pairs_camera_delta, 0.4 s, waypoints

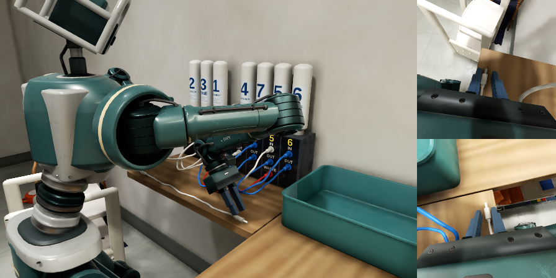R 86 205 880, 44 88 -16, -69 22 -69, 22. L -263 99 1197, -44 64 63, 69 -21 70, 22. Base. Camera 1273, -1 -96 -29

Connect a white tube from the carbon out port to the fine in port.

R: position x=-1 y=+8 z=+3 rotation rx=+0.1 ry=+0.4 rz=+0.2 | L: position x=+8 y=+16 z=-2 rotation rx=+0.0 ry=+0.1 rz=-0.4 | base forward=+0 left=+0 turn_left=+0.0
